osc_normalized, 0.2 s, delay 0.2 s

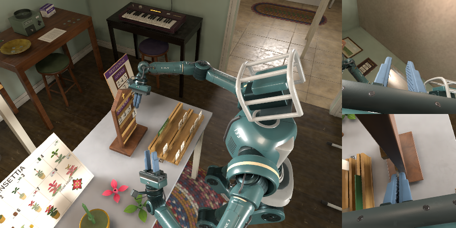R 644 -146 937, 8 56 -82, 99 -14 -1, 3. L 431 222 1086, 24 -58 78, -82 30 48, 30. Base. Camera 212 730 1893, 18 -66 -73, -97 -26 0

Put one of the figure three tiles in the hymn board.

[0.003, -0.008, -0.008, 0.000, 0.000, 0.000, 0.64, 0.000, 0.000, 0.000, 0.000, 0.000, 0.000, 0.45, 0.000, 0.000, 0.000]
